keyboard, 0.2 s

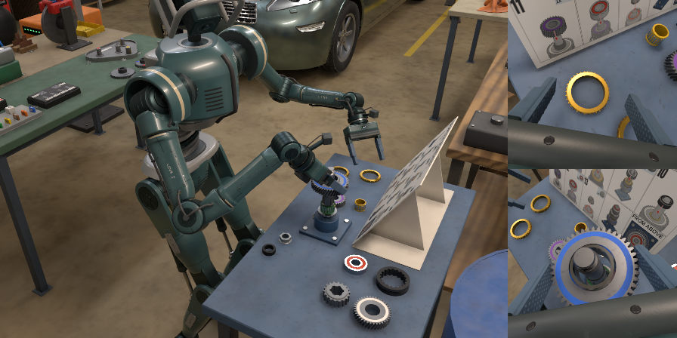R 203 781 1156, 62 71 32, 46 0 -89, 102. L 379 894 1450, 21 72 -66, -95 0 -31, 88. Base. Camera 1756, -1 54 84, 100 1 0

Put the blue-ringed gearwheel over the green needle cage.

R> f28 x10
